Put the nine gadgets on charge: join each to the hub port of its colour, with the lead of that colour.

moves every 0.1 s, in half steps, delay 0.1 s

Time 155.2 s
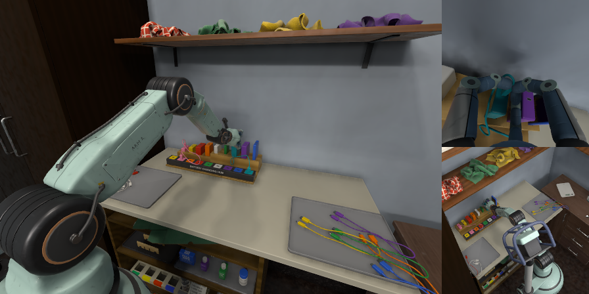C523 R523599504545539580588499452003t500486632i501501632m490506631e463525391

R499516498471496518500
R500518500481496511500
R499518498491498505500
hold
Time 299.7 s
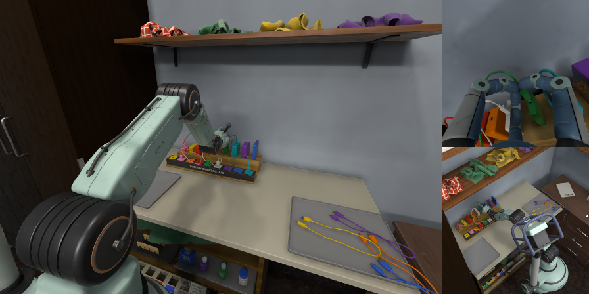C523 R507597512533514593544585472003t500498632i513507632m489507631e468530392

R499508505
R499508503
R500506504
R500508504
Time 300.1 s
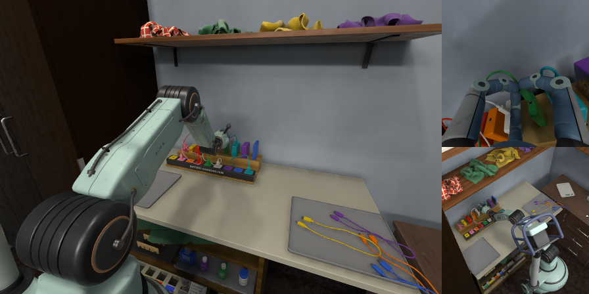C523 R507598513533514593544585472003t500498632i513507632m490506631e468531393

R500508504
R500508504
R499500498
hold
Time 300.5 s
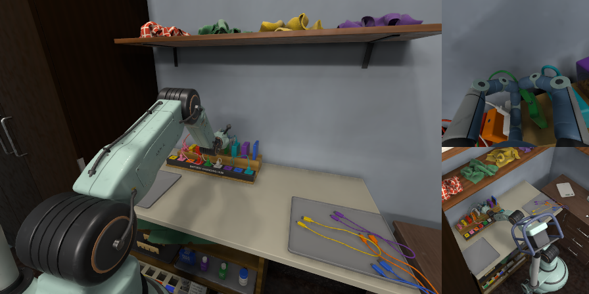C523 R507599514533513593544585472003t500498632i513507632m490506631e468533394

hold
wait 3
R502504499
R502508499
R500510493497500502500
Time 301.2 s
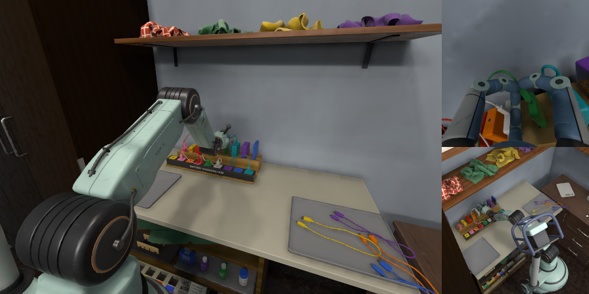C523 R507599513533514593544585472003t500498632i513506632m490506631e468532393

R499512487489500505500
R499512487477498509500
R500512488469498514500
R501510490463498516500
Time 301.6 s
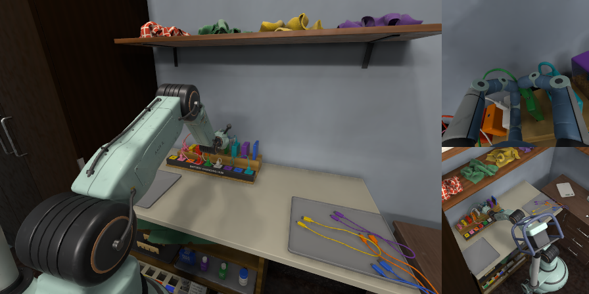C523 R507600512532522592542584466004t500497633i514505632m490506631e468529392

R500512493460498515500t500505497i493500497m503498499
R501512497460498515500i492499496m504498498
R500510500464498515500
R500508500477498509500t500507495i490498495m505498496
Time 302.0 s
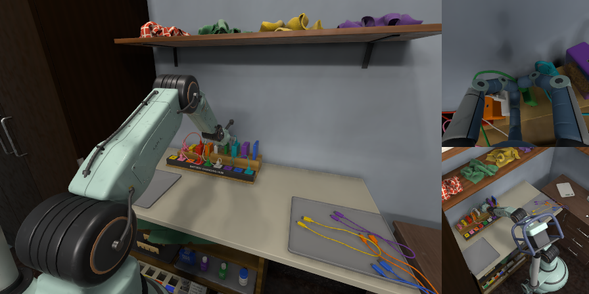C523 R507602510527549583534576444004t500497633i515505632m490505631e468523389

hold
R499510498497500502500t500508494i489497494m506497496
hold
hold
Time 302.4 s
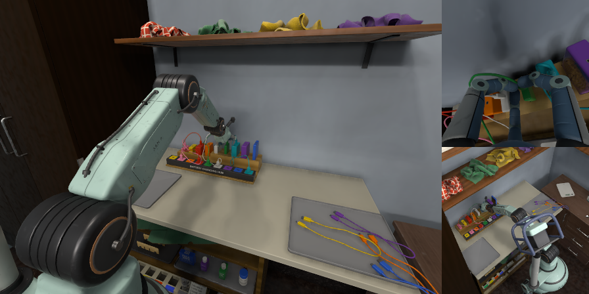C523 R507602510525558578531571437004t500496633i514505632m490504631e469523389

Rt500510493i487496492m508497494
R498516501i486496492m509497494
R498520501t500511492i485495491m509496493
R500524500m510496493
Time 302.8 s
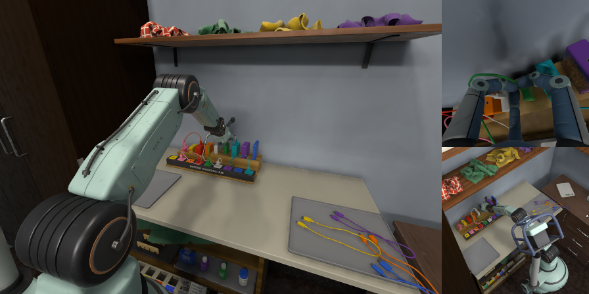C523 R506602510525557578531572438004t500496633i515505632m490504631e469523389

R500530500t500512491i484495490m510496492
R500534500i483495489m511495491
R502502503498500501500
R501502502t500514490i482494488m512495491
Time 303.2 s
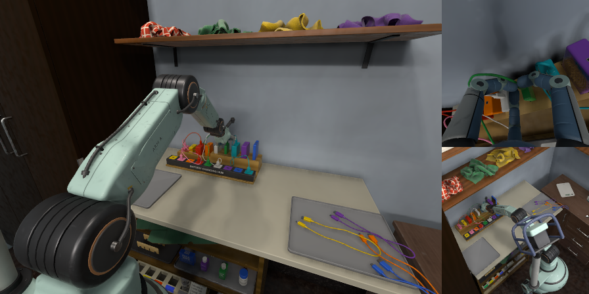C523 R506602509525557579532572438004t500496633i515504632m491503630e469524389

R502504503498500501500
Rt500514489i481492486m514494489
hold
Rt500515488i480491485m515493488
R501502502500500500500
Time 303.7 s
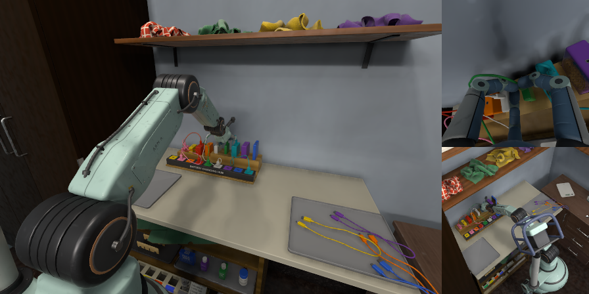C523 R507602510525557578531571437003t500497633i514505632m491504631e469523389

Rt500516486i479490483m516492486
R500502500
Rt500516486i478489482m517492485
R500500500
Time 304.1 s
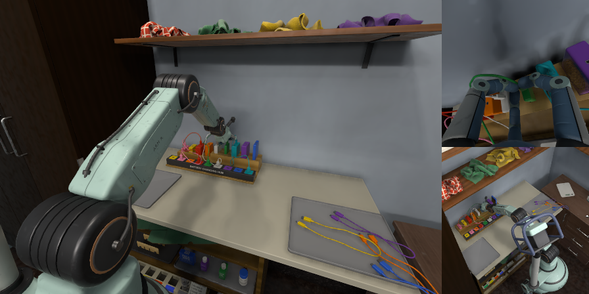C523 R507601510525557578531572438002t500498633i514506632m491504631e469523389

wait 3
Rt500516486
Rt500512489i481490485m515493488
Rt500499495i490495493m506498495
Rt500487499i499501499m497503500
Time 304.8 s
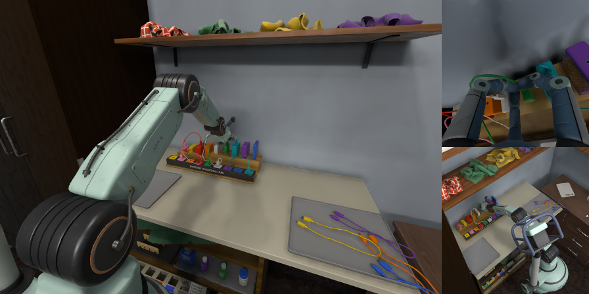C523 R507601510525557578531572438002t500498633i513506633m490504631e469523389

Rt500484500i502503500m494505502
Rt500485502
Rt500493501i503504501m496505502
Rt500499500i501501501m498502501
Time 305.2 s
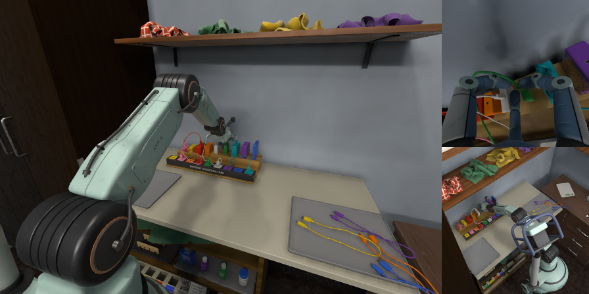C523 R507601510525557578531571437019t500482633i515508632m485508632e469523389

hold
R499500498
R496500493498500501500
R493494488
R492486484498500501500
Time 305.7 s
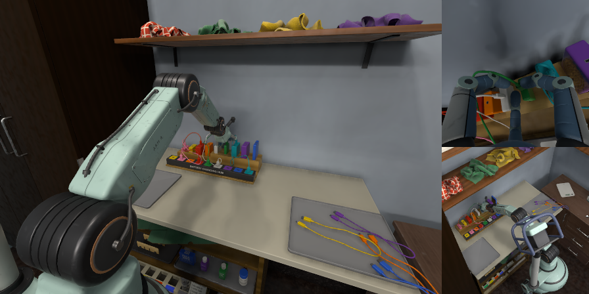C523 R507601509524558578531571437020t500482633i515509633m484509633e469522389

R493478476
R492474472
R493476476
R494482483
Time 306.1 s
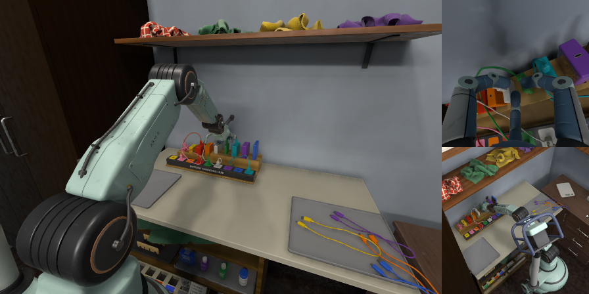C523 R505597504524558577531571437020t500482633i515509633m484509633e467516385

R497492490
hold
hold
R497496495t500498500i502501500m498501500
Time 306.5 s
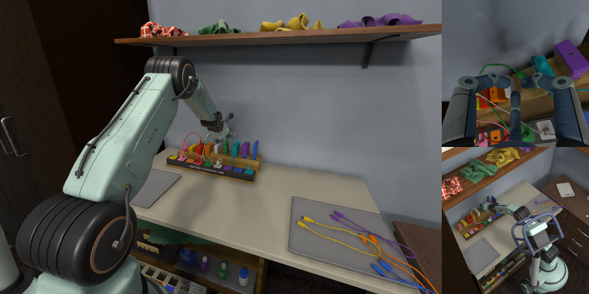C523 R504595502524558577531571437020t500482633i515509633m484509633e467513383

R495488484498500501500
R497482472496500500500
R501480462494502501500
R509484450490504503500
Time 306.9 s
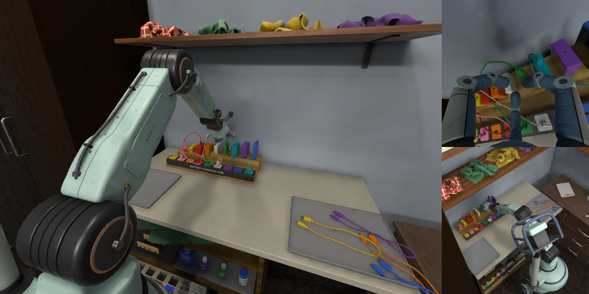C523 R503592497524560576531570435024t500480633i517510633m483510633e466509381

R521488438486504504500
R533494426481506504500
R544500418481510507500
R556508410477512509500
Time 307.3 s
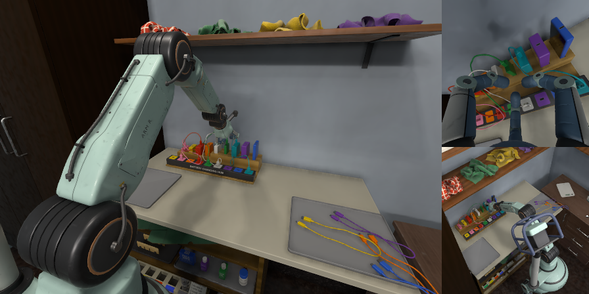C523 R508590483525569568525563427024t500480633i517510633m483510633e467501373

R564518410475512508500
R570524411474514511500
R572524410474514511500
R569522409474516511500
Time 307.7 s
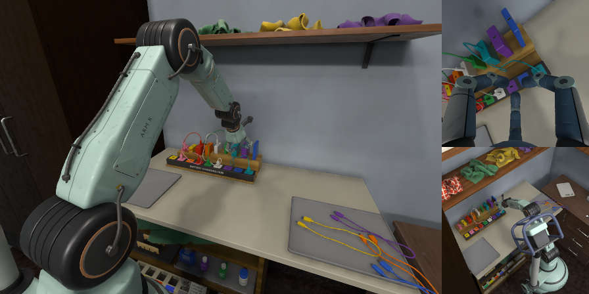C523 R523594462525581552513551415024t500480633i517510633m483510633e471497366

R569522409475516513500
R570524411478516513500
R570526411478518513500
R570524411478518513500
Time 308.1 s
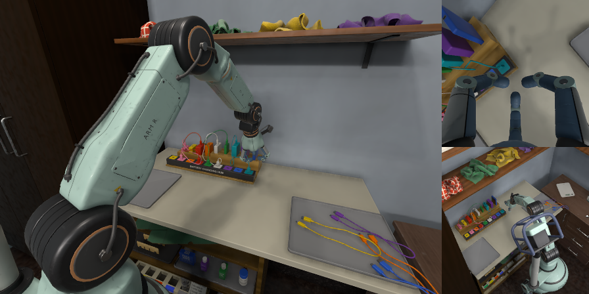C523 R538600442522591534498536407024t500480633i517510633m483510633e478497362

R568522412479518512500
R569524409481518514500
R570526411482518516500
R570526411482518516500
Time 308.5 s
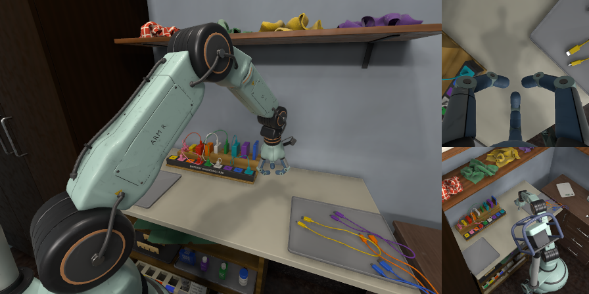C523 R553605422515597518482520404024t500480633i517510633m483510633e488500359

R567528413483518515500
R562532421487516513500
R558536425487516510500
R549536435491514508500
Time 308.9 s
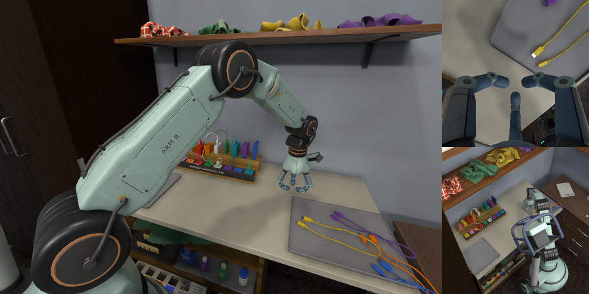C523 R567612403505600506468507405024t500480633i517510633m483510633e500507356

R541534447492512507500
R530532461494508506500
R521528473497506502500
R515520482498504501500
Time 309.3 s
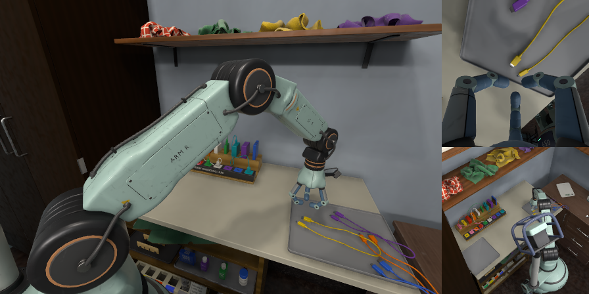C523 R575619392500600500461500408024t500480633i517510633m483510633e508515354

R509514488
R504508495500502500500
hold
hold
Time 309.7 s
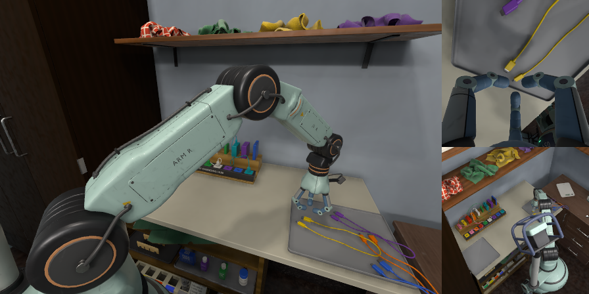C523 R577622390500600500459500409024t500480633i517510633m483510633e510517353

R504510500500502500500t500498500i502501500m499501500
R509522499500506500500
R513538499500510500500
R518548499500512500500
